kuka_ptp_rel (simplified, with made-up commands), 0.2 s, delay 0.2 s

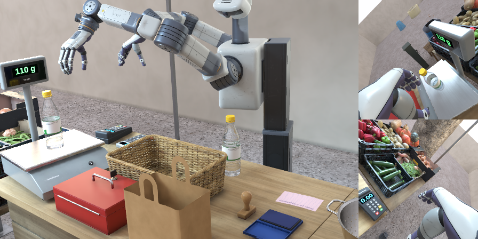R joints 116 4 -85 85 -101 93 -100, 531 95 310, 0 0 -100, 100 0 0, 96, tips 15 -12 123, 21 106 124, 4 106 125, -13 107 122, -28 104 102. L joints -24 128 37 77 88 -91 68, 542 529 384, 0 0 -100, -47 -88 0, 56, tips 15 -11 124, 21 -82 125, 4 -83 125, -12 -83 122, -27 -85 109. Torso joints 697. Base. Camera -394 1889 705, 35 -88 -32, -94 -35 -6

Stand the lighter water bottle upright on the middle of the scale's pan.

END
